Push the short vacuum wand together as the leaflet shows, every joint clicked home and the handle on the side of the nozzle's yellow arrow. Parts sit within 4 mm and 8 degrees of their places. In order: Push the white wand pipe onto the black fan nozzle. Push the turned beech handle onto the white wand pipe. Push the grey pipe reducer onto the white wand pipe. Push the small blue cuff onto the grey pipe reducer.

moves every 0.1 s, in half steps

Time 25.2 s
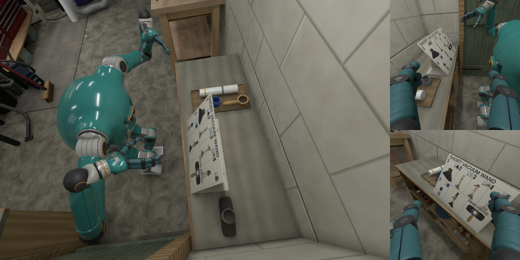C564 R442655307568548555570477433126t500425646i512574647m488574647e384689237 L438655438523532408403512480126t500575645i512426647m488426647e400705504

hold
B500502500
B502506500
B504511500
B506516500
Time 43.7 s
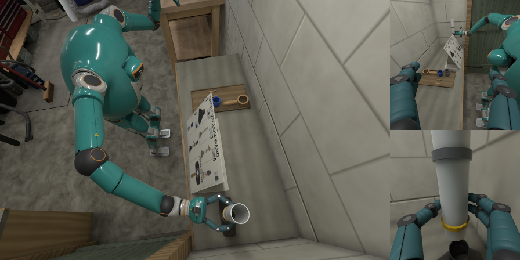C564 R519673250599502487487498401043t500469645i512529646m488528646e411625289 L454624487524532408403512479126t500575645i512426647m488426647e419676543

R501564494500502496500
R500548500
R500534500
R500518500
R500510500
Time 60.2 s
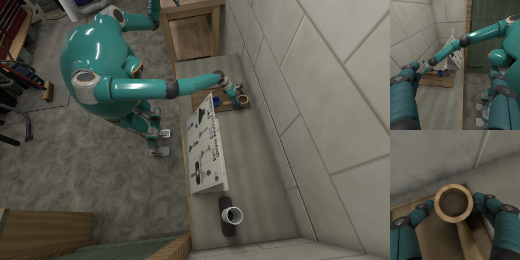C564 R557725408564575485478499403077t500451645i512542647m488548646e463652378 L454624487524532408403512479126t500575645i512426647m488426647e419676543

Rt500504500i500495500m500494501
Rt500504500i500495500m500493501
Ri500495500
Rt500503500i500495500
Rt500505500i500495500
Rt500499500i500500499
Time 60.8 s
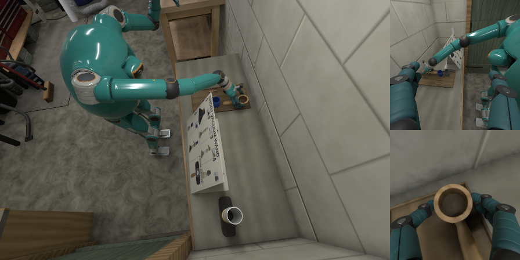C564 R557725408564575484478499403070t500455645i512536647m488547646e463652378 L454624487524532408403512479126t500575645i512426647m488426647e419677543

Rt500499500
Rt500507500i500495500
Rt500522497i500484498m500483500
Rt500535492i500474494m500472497
Rt500535490i500470492m500469496
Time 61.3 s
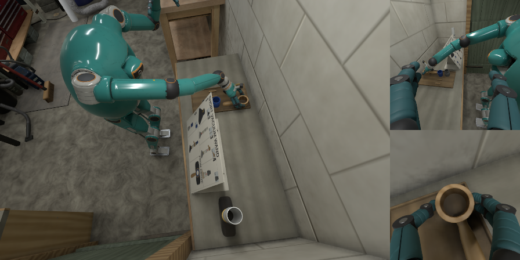C564 R557725407564575484477498403063t500461645i512538647m488543646e463652378 L454624487524532408403512479126t500575645i512426647m488426647e419677543

Rt500534489i500464489m500471495
Rm500470495
Rt500533490i500463489
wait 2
R502504506
R502500506
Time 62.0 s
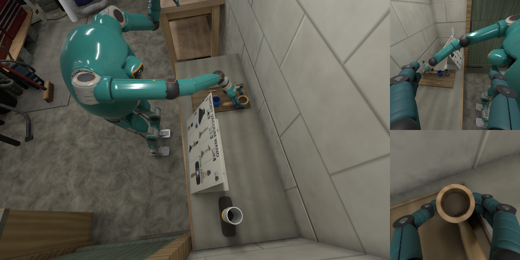C564 R557725408564575484478498402062t500462645i512538647m488543646e463652377 L454624487524532408403512479126t500575645i512426647m488426647e419677543

R502498506
R500494504
R500480504
R501466502
R500452500
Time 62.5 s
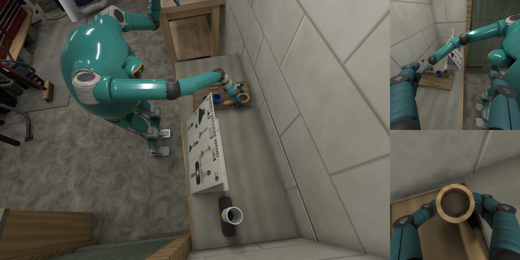C564 R557720408564575486479500402061t500461645i512538647m488541647e465649374 L454624487524532408403512479126t500575645i512426647m488426647e419676543

R497442499
R500428496m500474495
R497420488497502499500
R496410474494502499500
R491400463493502497500
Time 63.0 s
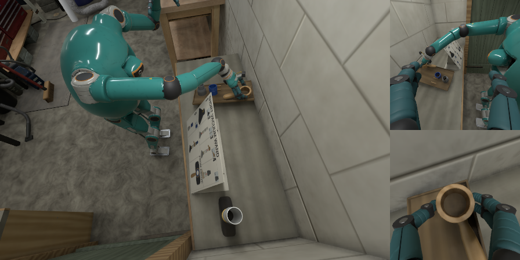C564 R556699405565575485478499402060t500461645i512538647m488540647e467636365 L454624488524532408403512479126t500575645i512426647m488426647e419676543

R489392453491502496500
R484388446490504495500
R478392440490504495500t500534490m500479496
R476396432488502496500
R470402424489502498500
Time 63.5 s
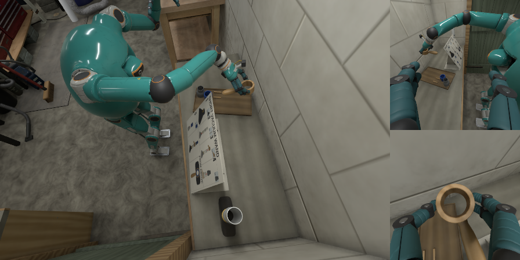C564 R551669389568569476476490403059t500461645i512538647m488538646e465617348 L454624487524532408403512479126t500575645i512426647m488426647e419676543

R464408418491502496500
R459416413491502496500
R456422409491504496500e451446427
R456428405491504496500
R454434401492502498500
